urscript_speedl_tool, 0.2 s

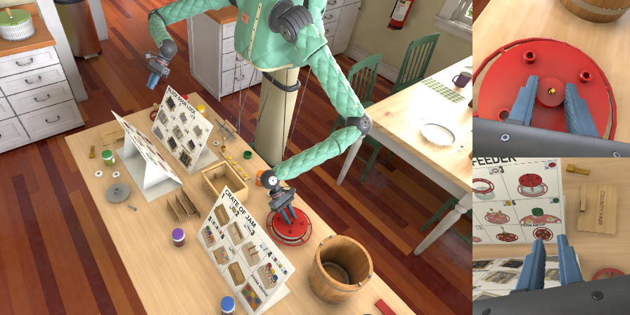R -394 942 1367, -44 76 -47, -73 0 69, 15. L 305 1206 761, 50 67 -54, -73 0 -68, 31. Base. Camera 2053, 4 73 68, 100 -5 0

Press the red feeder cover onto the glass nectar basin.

speedl(in_tool([0.000, 0.000, 0.000, 0.00, 0.00, 0.00]), a=5) # right
rq_move(219) # right
speedl(in_tool([-0.017, 0.002, 0.014, 0.00, 0.00, 0.00]), a=5) # left
rq_move(254) # left
set_base([0.000, 0.000, 0.00])
